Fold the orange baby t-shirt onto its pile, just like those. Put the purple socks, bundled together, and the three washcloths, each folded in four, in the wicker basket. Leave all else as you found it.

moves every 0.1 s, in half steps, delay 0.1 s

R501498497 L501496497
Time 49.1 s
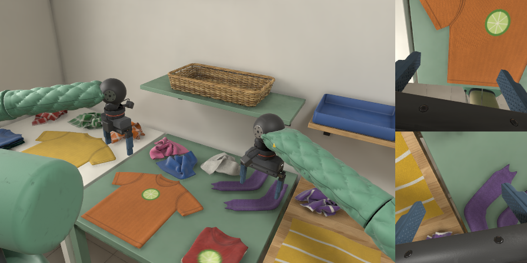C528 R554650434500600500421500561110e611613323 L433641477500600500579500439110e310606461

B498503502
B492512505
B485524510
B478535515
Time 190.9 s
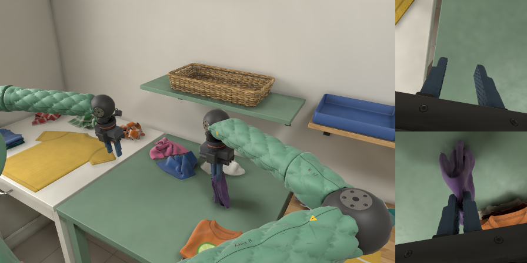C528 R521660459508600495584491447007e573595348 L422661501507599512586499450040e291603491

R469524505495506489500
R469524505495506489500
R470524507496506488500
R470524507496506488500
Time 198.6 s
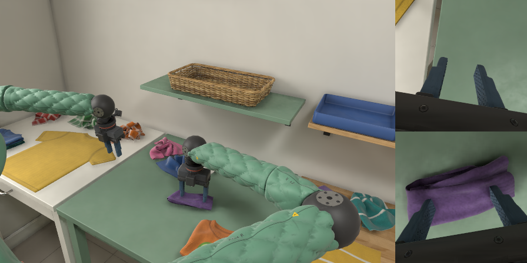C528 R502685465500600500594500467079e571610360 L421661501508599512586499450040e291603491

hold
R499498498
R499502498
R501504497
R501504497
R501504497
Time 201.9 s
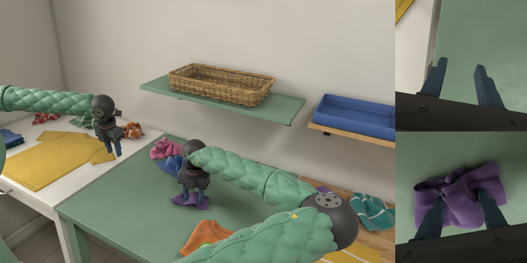C528 R502689464500600500594500467047e571612361 L421661501508599512586499450040e291603491

R501504497500500500490
R499506498500500500492
hold
R501504497
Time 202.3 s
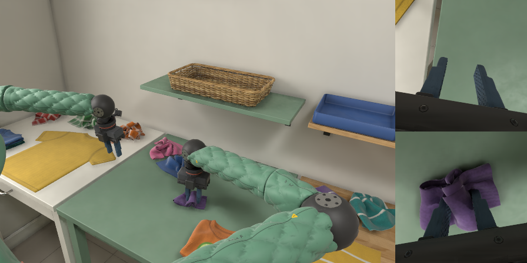C528 R502689465501600500594500467030e571612361 L421661501508599512586499450040e291603491

hold
R501504497501500502490
R501504497500500500490
R501506497500500500490
hold
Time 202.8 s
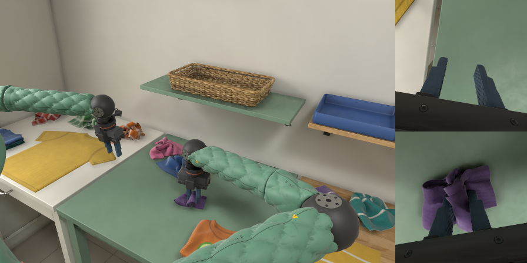C528 R502689465500600500594500467015e571612361 L421661501508599512586499450040e291603491

R501504497
hold
R501504497498500501492
R501504497500500500492
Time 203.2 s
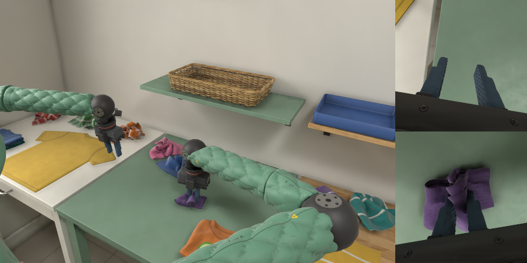C528 R502689465500600500594500467013e571612361 L421661501508599512586499450040e291603491

R501506497500500500493
R500506496500500500493
R501504497500500500493
R501504497
hold
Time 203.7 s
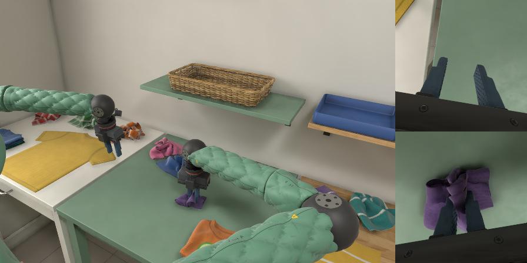C528 R502689465500600500594500467013e571612361 L421661501508599512586499450040e291603491

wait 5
R501502497 L501494497
R501494497e498498510 L501486497e511486503
R501484497e498488510 L501478497e511476503
R499472498e497478511 L501468497e512470505
R498464496e497472508 L500464496e510470506
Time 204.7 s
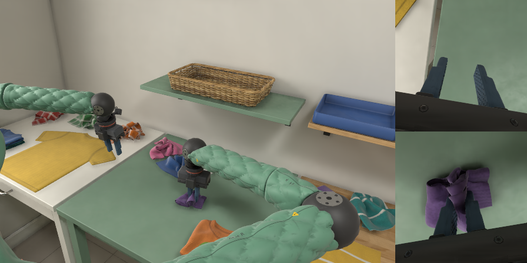C528 R502687465500600500594500467012e571608361 L422658501508599512586499450040e291598491

R499454498e497462508 L500454496e512462505
R501446497e497458508 L498448496e511458503
R501440497e496458506 L499442498e511456503
R501448497e497464508 L501448497e512462505
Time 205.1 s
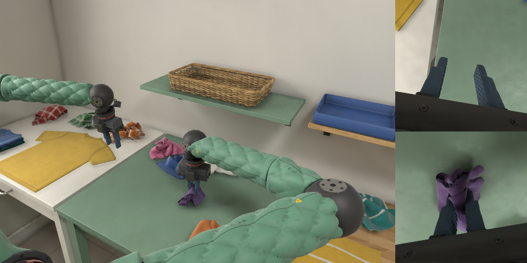C528 R502677465500600500594500467012e571598361 L421648501508599512586499450040e291589491

R501452497e497462508 L501450497e513460507
R501456497e497462511 L501454497e512458505
R501454497e497462511 L501454497e512458505
R499450498e496462509 L501450497e512458505
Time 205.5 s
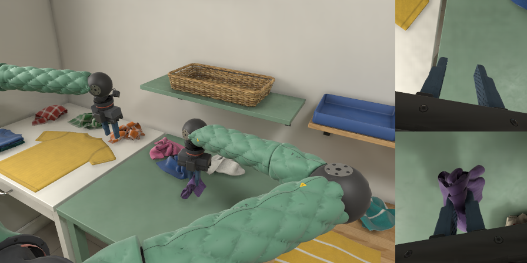C528 R502667465500600500594500467012e572589361 L421638501508599512586499450040e291579491

R499456498e496466509 L501456497e512462505
R501462497e498470510 L501460497e512468505
R501462497e498470510 L501460497e513468507
R501454497e497464508 L501454497e512460505
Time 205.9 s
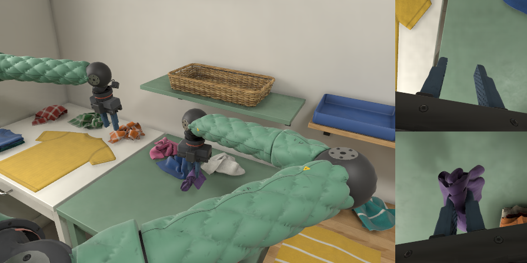C528 R502658465500600500594500467012e572580361 L422629501508599512586499450040e291571491

R500456496e496464509 L500456496e512462505
R500458496e496468509 L500458496e512466505
R501462497e497472511 L499462498e512468505
R501462497e497472511 L499462498e513468507
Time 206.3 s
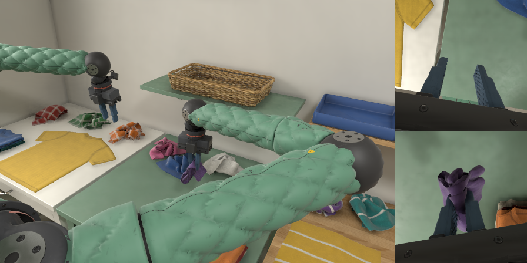C528 R502649464500600500594500467012e572572361 L422621501508599512586499450040e291562491

R499458498e497466511 L501456497e513462507
R499450498e497460511 L501448497e513456507
R501450497e497460511 L500450496e512458505
R501452497e496460509 L500452496e512458505
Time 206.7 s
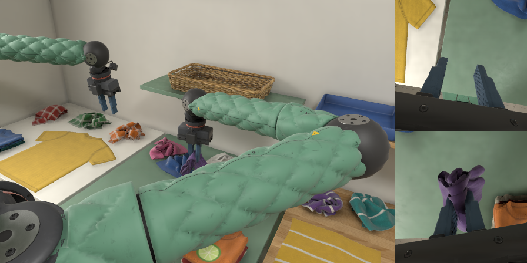C528 R502640465500600500594500467012e572562361 L421612501508599512586499450040e291552491

R501454497e497464511 L501456497e514462506
R501454497e497466511 L501454497e513462507
R501454497e497462511 L501452497e513460507
R500452496e497460511 L500452496e513458507
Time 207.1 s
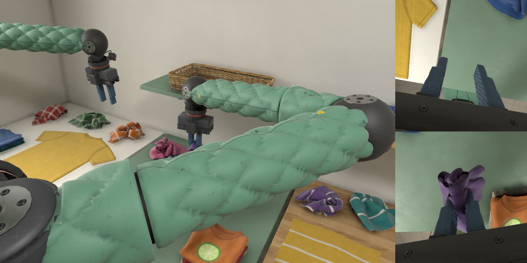C528 R502632465500600500594500467012e572555361 L421603501508599512586499450040e291546491

R500452496e497460511 L500452496e513456507
R501452497e497462511 L500452496e514458506
R501454497e497462511 L501452497e514458506
R501458497e497464511 L501456497e514460506
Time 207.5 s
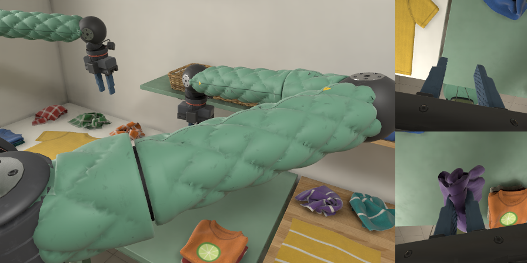C528 R502621465500600500594500467012e572543360 L421593501508599512586499450040e291533491

R501466497e497470513 L501466497e513464507
R501474497e497480511 L501474497e513476507
R500484496e497492511 L500484496e512488505
Le512500505
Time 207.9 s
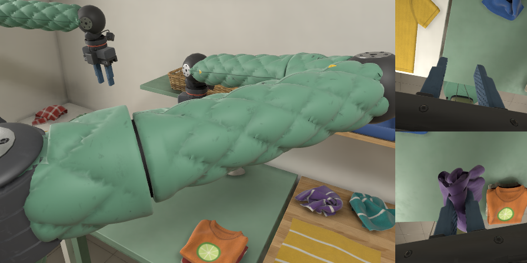C528 R502615465500600500594500467012e572537361 L422587501508599512586499450040e291527491

L501494497
hold
R499496498
hold
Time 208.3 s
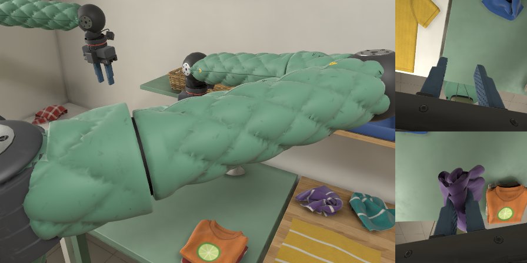C528 R502615465500600500594500467012e572537361 L422586501508599512586499450040e291527491

hold
hold
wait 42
R501486497
R503474496
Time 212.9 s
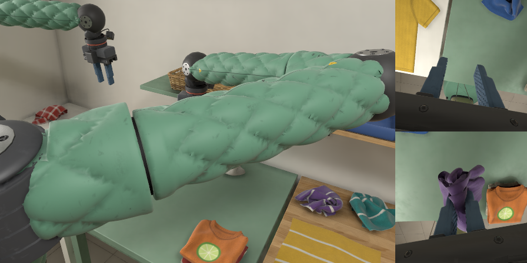C528 R502614465500600500594500467012e572537361 L422586501508599512586499450040e291527491

R503458496
R504448498502502499500
R506438499
R508432503502502499500
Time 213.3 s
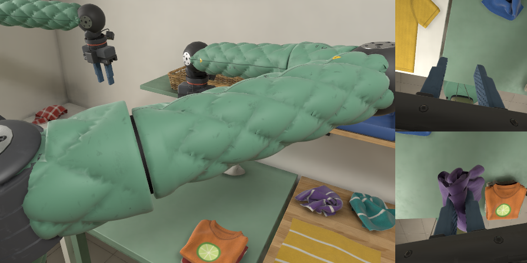C528 R503606465500600501594500466012e572534359 L422586501508599512586499450040e291527491

R512432505504504498500e493472504
R512434505504504498500e493472504
R514434506504504498500e493476504
R515436508504504498500e495480503
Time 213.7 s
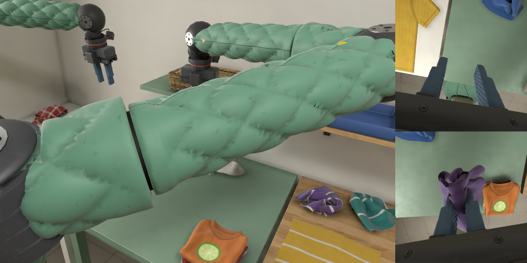C528 R505590467502600504593500463012e571526357 L421586501508599512586499450040e291527491

R519436511505506497500
R523434515504506495500
R529434521506506495500
R534436527507508496500
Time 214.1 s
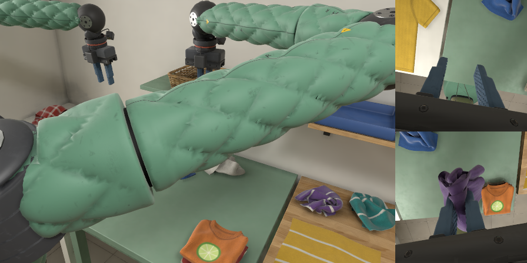C528 R510577471504600507591499460012e570520356 L422586501508599512586499450040e291527491

R539446532507508496500
R541454535507506496500
R541470535507506496500e490494521
R541482537505506497500e489498523
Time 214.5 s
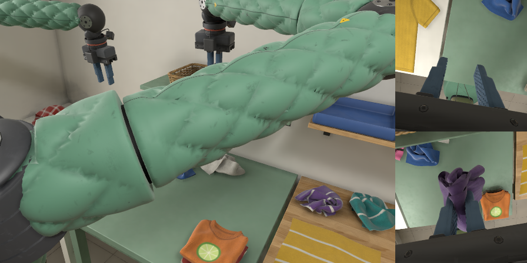C528 R519568479507599511589499455012e569517357 L422586501508599512586499450040e291527491

R543488541505506497500e490504528
R545492544506506499500e490512532
R547494548506504499500e487510536
R549496547505504497500
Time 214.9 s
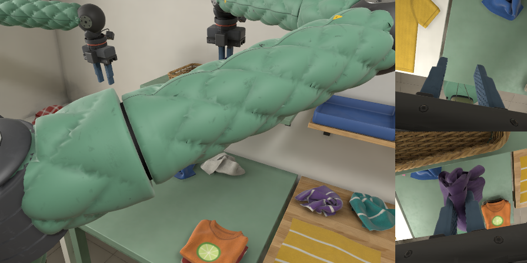C528 R528566489508599515588500452012e567517361 L422586501508599512586499450040e291527491

R550494549
R548496550504504498500
R545500549
R546504551
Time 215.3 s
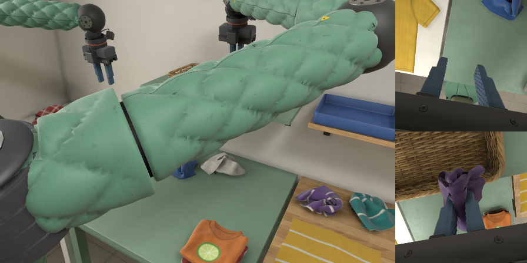C528 R538566500509598516586500450012e565519367 L422586501508599512586499450040e291527491

R547512552501500497500
R546524551500500496500
R542532546497500495500
R533536539496502493500e467518562
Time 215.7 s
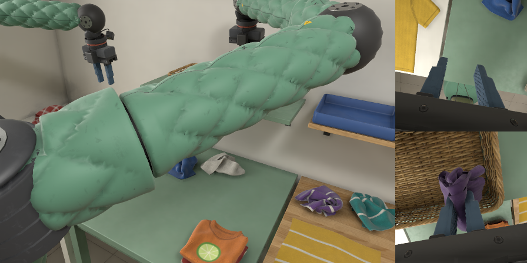C528 R548571511511598515587498450012e560522376 L422586501508599512586499450040e291527491

R523542527495502491500
R513546512495502489500
R506556504492502484500
R503560501488502481500
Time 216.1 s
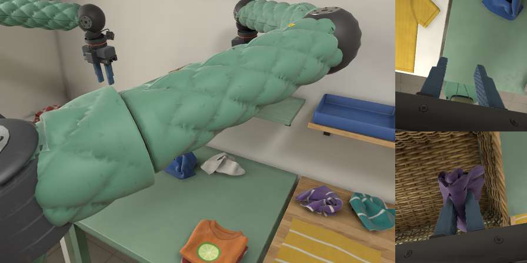C528 R552582516519598510585488449012e557524383 L421586501508599512586499450040e291527491

R500548500486502480500
R500532500487502480500
R496518500487502480500
R495510498487502480500
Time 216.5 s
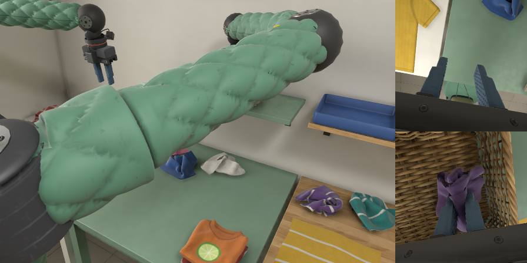C528 R551590517533594500582472450012e552525390 L421586501508599512586499450040e291527491

R491508500487502480500
R491508500488502481500
R489508501487502480500
R492506502487504480500
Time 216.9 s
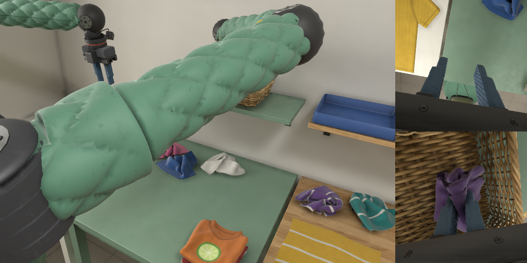C528 R549593518546588491576456452012e545524397 L421586501508599512586499450040e291527491

R490506503488504481500
R492506502488502481500
R491506500488500481500
R492502502490502485500
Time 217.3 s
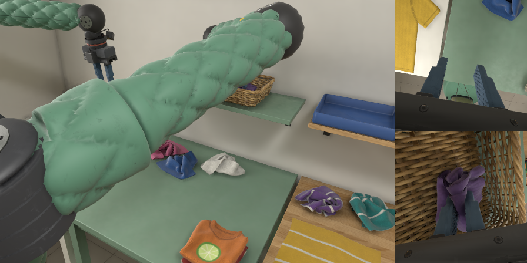C528 R547595519557580483568442456012e538523405 L421586501508599512586499450040e291527491

R493502499492502488500
R495502498495500491500
hold
hold
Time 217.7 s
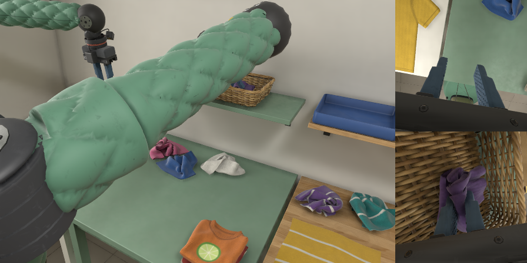C528 R546595520562576479564436457012e535524408 L421586501508599512586499450040e291527491

hold
hold
hold
hold
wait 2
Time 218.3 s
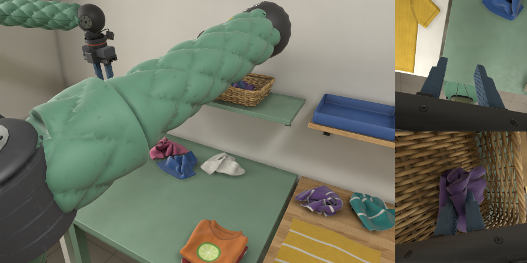C528 R546596520562576479564436457012e535524408 L421586501508599512586499450040e291527491

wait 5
R501492497499502498500
R504488495496502497500
R505482493495500496500
R509478491495500491500
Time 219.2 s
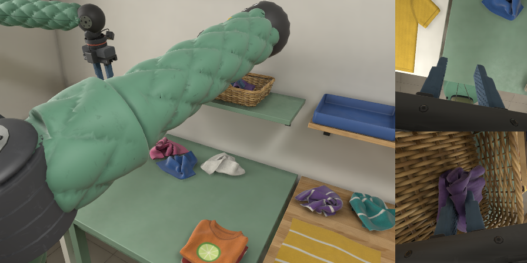C528 R546594519562575478563435458012e534523408 L421586501508599512586499450040e291527491

R511476490495502489500
R512476489494502488500
R514478488494502488500
R514482488494502488500
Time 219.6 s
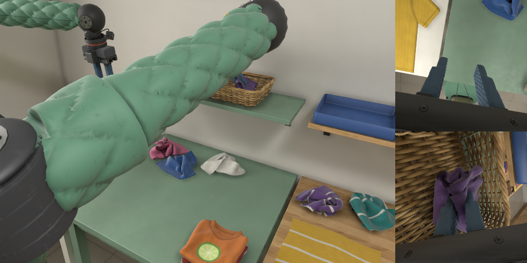C528 R548590518568569475558429460012e532521409 L421586501508599512586499450040e291527491

R512488489495500489500
R507492492496500493500
R504494494
R502494495499500498500
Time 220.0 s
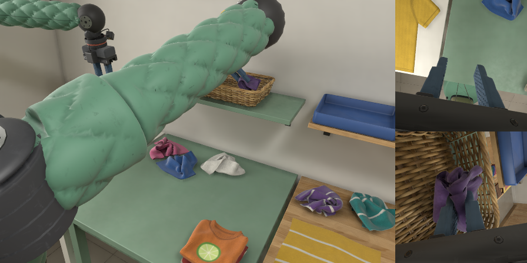C528 R551588517572564472553424462012e531520409 L421586501508599512586499450040e291527491

hold
hold
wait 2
R501498497498500496500
R501498497495500496500
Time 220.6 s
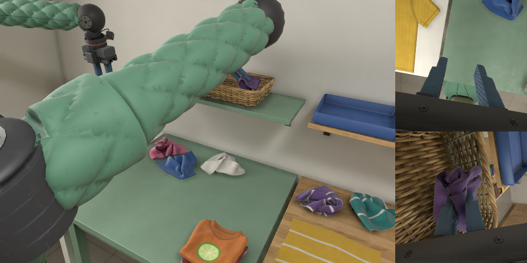C528 R551588517572564472553424463012e531519409 L421586501508599512586499450040e291527491

R498500496494502492500
R498502496491502487500
R498504496490502485500
R496502497493502486500
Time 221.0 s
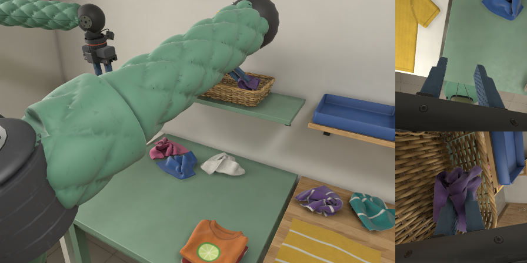C528 R550589517576557468547418467012e527521413 L421586501508599512586499450040e291527491

R495502498494500488500
R496502497495500491500
R495504498497500495500
R494504501
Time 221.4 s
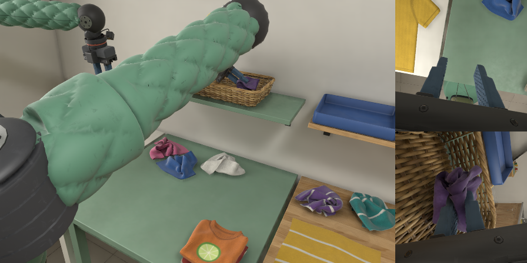C528 R549590518580549465540414470012e524522416 L421586501508599512586499450040e291527491

R492504502
R492502502
R491500500
R491500500
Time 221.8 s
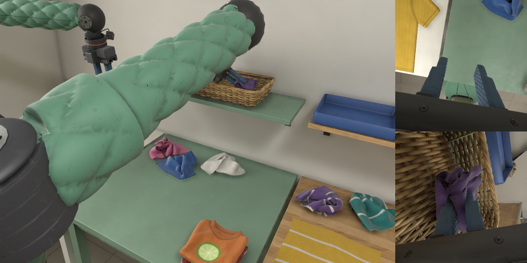C528 R547591519580549465540413470012e522523417 L421586501508599512586499450040e291527491

R492500502
R492500502
R491500500
R489502501
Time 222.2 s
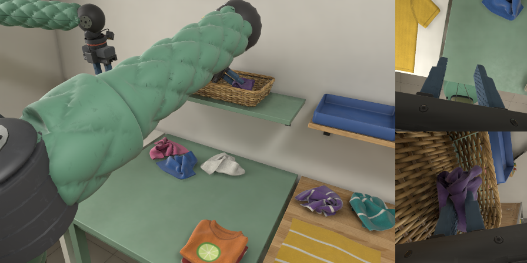C528 R545592520580549465540413470012e521524418 L421586501508599512586499450040e291527491

R490502503
R492500502
R493500499
R491500500
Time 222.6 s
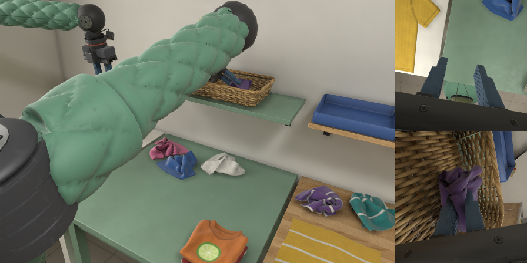C528 R543592521580549465540413470012e519525420 L421586501508599512586499450040e291527491

R492500502501500502500
R492500502
R491500500
R489500501501500502500
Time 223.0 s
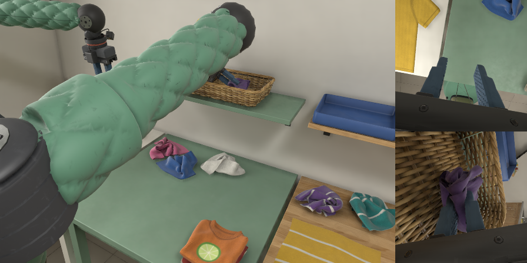C528 R541593522579550465541414470012e518526421 L421586501508599512586499450040e291527491

R490500503
R490500503501500502500
R491500500501500502500
R491498500501500502500
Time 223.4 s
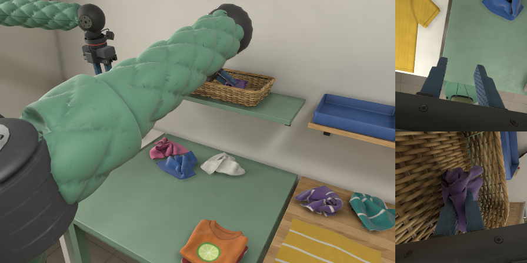C528 R539594524579551466542415469012e517526421 L421586501508599512586499450040e291527491

R492500502501500502500
R492498502501500502500
R496498500501500502500
R496498497
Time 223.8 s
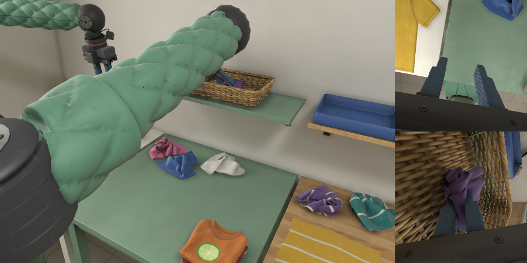C528 R537594525578553466544416469012e516527422 L421586501508599512586499450040e291527491

hold
R500496496
hold
hold
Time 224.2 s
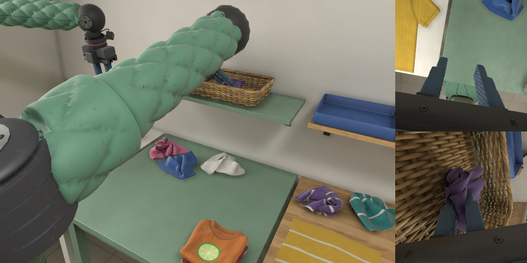C528 R537594525578553466544416468012e516527422 L421586501508599512586499450040e291527491

hold
R502498495
hold
hold
hold
R502496495500500500515
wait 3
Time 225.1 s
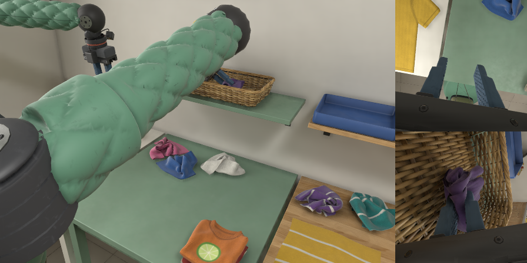C528 R537594525578553466544416468027e516527422 L421586501508599512586499450040e291527491

hold
R500498496
hold
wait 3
R495492498
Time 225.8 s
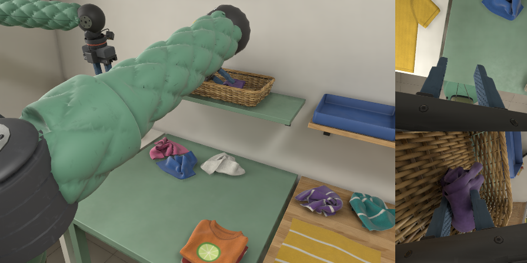C528 R537594525578553466544416469027e516527422 L421586501508599512586499450040e291527491

R487488500503500501500
R476482506
R471478508501500502503
R461472511503500505500
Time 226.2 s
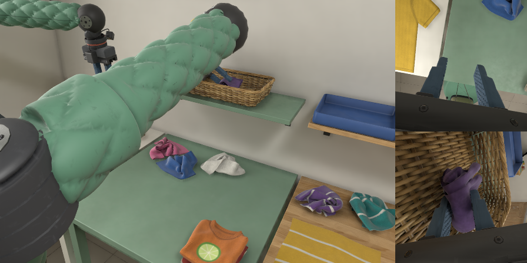C528 R532591527577554467545417468027e514526423 L421586501508599512586499450040e291527491

R457466513507500510504
R465460507509498513500
R480458497509498518504e492490502
R487450488512498523500
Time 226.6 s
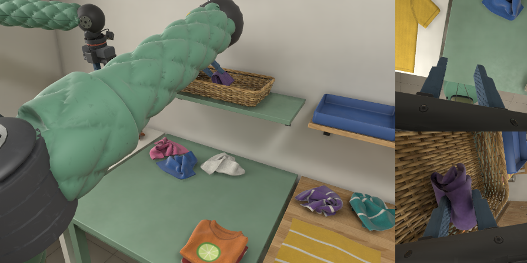C528 R525584529572563471552423464035e513521422 L421586501508599512586499450040e291527491

R488446481515500526503
R487446475516500528500
R486450473515498530500
R485460470515498530500
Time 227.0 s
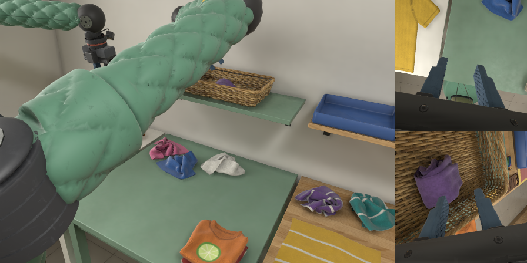C528 R522573525558579480567440456038e524513413 L422586501508599512586499450040e291527491

R484472468514498527500
R485482467513498525500
R486490464512500523503
R490496458511500521500
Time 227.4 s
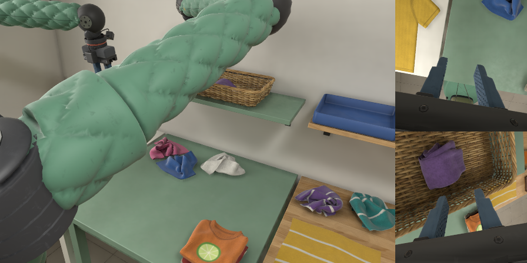C528 R518569519543590489577457452040e535512403 L421586501508599512586499450040e291527491

R491496455510500520500
R492494450510500520500
R493496447508498520500
R496496444507498519500
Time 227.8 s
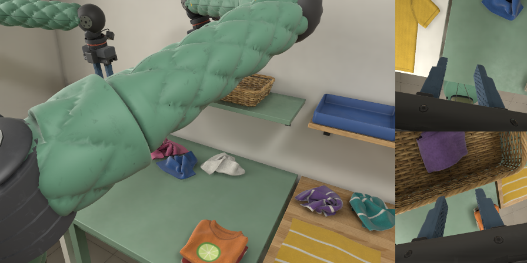C528 R516569510531595495582471450041e544513395 L422586501508599512586499450040e291527491

R497496441506500517500
R497496437506500517500
R496498435506500517500
R499498437505500513500
